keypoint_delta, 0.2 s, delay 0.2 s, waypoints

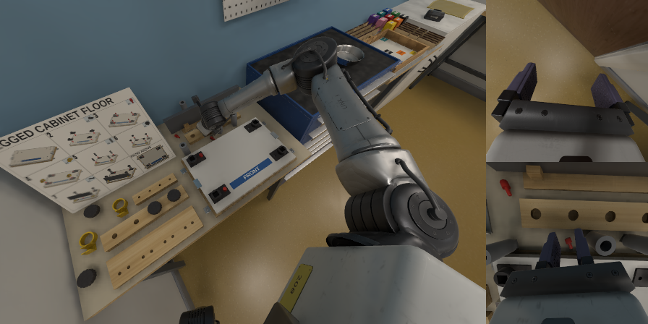R -156 558 466, -31 86 40, 68 -9 73, 27. L -163 1079 -398, -3 84 -54, -92 19 34, 94. Base. Head -51 62. Camera 1471, 0 88 47, 100 0 0

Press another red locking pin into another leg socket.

R500525500500500500500500500 L500500501500499499501500501 B500500500 E500500
